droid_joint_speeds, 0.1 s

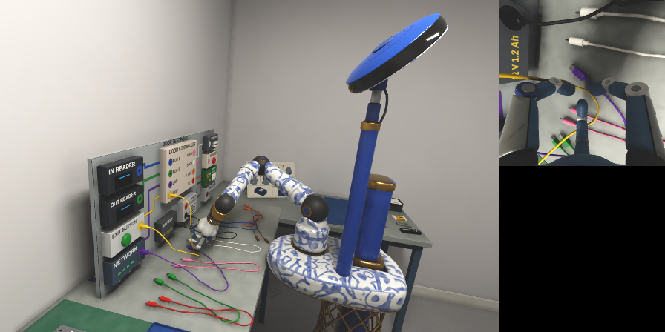R joints 39 70 80 124 70 -78 107, 536 89 50, 50 -15 -85, -82 24 -52, 23, tips 0 -20 133, 17 10 133, -17 10 133. Torso joints 572. Base. Camera 137 1055 663, 19 -95 -24, -97 -22 8

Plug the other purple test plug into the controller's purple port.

[-0.02, 0.08, -0.13, -0.10, -0.11, 0.08, -0.05, 0.83, 0.000, 0.000, 0.000, 0.000, 0.000, 0.000, 0.000, 0.000, 0.000, -0.001, 0.000, 0.000, 0.00]
